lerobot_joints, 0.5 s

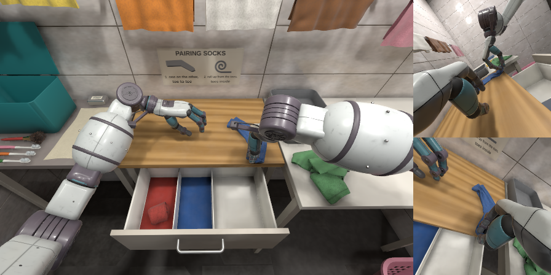R joints 89 53 -77 127 47 -90 84, 592 -160 884, -20 5 -98, 95 -22 -21, 0, tips 22 48 152, 30 68 153, 6 69 153. L joints 58 24 -22 91 94 -80 -61, 708 47 899, 0 -50 -87, 0 87 -50, 36, tips 21 -30 153, 30 -86 154, 6 -86 154. Torso joints 453. Base. Head 0 48. Camera 208 0 1408, 67 0 -74, 0 -100 0
{"right_j1.pos": 88.6, "right_j2.pos": 53.3, "right_j3.pos": -77.0, "right_j4.pos": 127.2, "right_j5.pos": 46.8, "right_j6.pos": -89.8, "right_j7.pos": 84.2, "right_grip.pos": 0, "right_thumb_x.pos": 21.7, "right_thumb_y.pos": 47.8, "right_thumb_z.pos": 151.6, "right_index_x.pos": 29.9, "right_index_y.pos": 67.9, "right_index_z.pos": 153.3, "right_middle_x.pos": 6.2, "right_middle_y.pos": 69.4, "right_middle_z.pos": 153.3, "left_j1.pos": 57.6, "left_j2.pos": 24.2, "left_j3.pos": -21.7, "left_j4.pos": 90.8, "left_j5.pos": 94.1, "left_j6.pos": -79.9, "left_j7.pos": -61.2, "left_grip.pos": 30, "left_thumb_x.pos": 21.3, "left_thumb_y.pos": -29.8, "left_thumb_z.pos": 153.0, "left_index_x.pos": 30.0, "left_index_y.pos": -86.2, "left_index_z.pos": 154.5, "left_middle_x.pos": 5.9, "left_middle_y.pos": -86.0, "left_middle_z.pos": 154.5, "t1.pos": 453.0, "forward.pos": 0.0, "left.pos": 0.0, "turn_left.pos": 0.0, "pan.pos": 0.0, "tilt.pos": 47.9}

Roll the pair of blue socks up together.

{"right_j1.pos": 90.2, "right_j2.pos": 50.7, "right_j3.pos": -73.8, "right_j4.pos": 116.0, "right_j5.pos": 65.6, "right_j6.pos": -91.3, "right_j7.pos": 75.7, "right_grip.pos": 0, "right_thumb_x.pos": 21.7, "right_thumb_y.pos": 48.6, "right_thumb_z.pos": 151.5, "right_index_x.pos": 29.8, "right_index_y.pos": 67.4, "right_index_z.pos": 152.3, "right_middle_x.pos": 6.2, "right_middle_y.pos": 69.2, "right_middle_z.pos": 153.3, "left_j1.pos": 57.5, "left_j2.pos": 24.1, "left_j3.pos": -21.7, "left_j4.pos": 90.7, "left_j5.pos": 94.1, "left_j6.pos": -79.9, "left_j7.pos": -61.3, "left_grip.pos": 30, "left_thumb_x.pos": 21.5, "left_thumb_y.pos": -29.5, "left_thumb_z.pos": 153.1, "left_index_x.pos": 30.0, "left_index_y.pos": -86.1, "left_index_z.pos": 154.5, "left_middle_x.pos": 5.9, "left_middle_y.pos": -86.0, "left_middle_z.pos": 154.5, "t1.pos": 453.7, "forward.pos": -0.1, "left.pos": 0.0, "turn_left.pos": 0.0, "pan.pos": 0.0, "tilt.pos": 47.8}
